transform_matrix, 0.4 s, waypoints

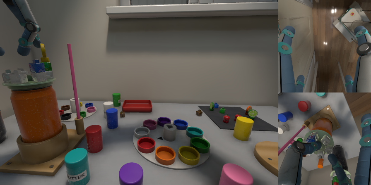R 461 -51 245, 13 -8 -99, 55 83 1, 22, tips 0 -17 123, 83 0 119, 0 18 122, -82 0 118. L 389 266 340, 0 0 -100, 0 -100 0, 126, tips 0 73 123, 73 0 123, 0 -73 123, -73 0 123. Base. Head -42 16. Camera 147 -62 233, 71 -64 -28, -67 -74 0
right matrix: -0.824 0.551 0.129 0.461 0.546 0.834 -0.076 -0.051 -0.150 0.008 -0.989 0.245; gripper: 0.022; thumb: 0.000 -0.017 0.123; index: 0.083 0.000 0.119; middle: 0.000 0.018 0.122; ring: -0.082 0.000 0.118
left matrix: 1.000 0.000 -0.003 0.389 0.000 -1.000 0.000 0.266 -0.003 0.000 -1.000 0.340; gripper: 0.126; thumb: 0.000 0.073 0.123; index: 0.073 0.000 0.123; middle: 0.000 -0.073 0.123; ring: -0.073 0.000 0.123
base: 0.000 0.000 0.000
head: -0.732 0.279

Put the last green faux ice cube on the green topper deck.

right matrix: -0.863 0.492 0.116 0.444 0.488 0.870 -0.063 -0.106 -0.132 0.002 -0.991 0.287; gripper: 0.027; thumb: 0.000 -0.020 0.123; index: 0.095 0.000 0.110; middle: 0.000 0.020 0.123; ring: -0.095 0.000 0.110
left matrix: 1.000 0.000 -0.002 0.389 0.000 -1.000 0.000 0.266 -0.002 0.000 -1.000 0.340
base: 0.000 0.000 -0.001
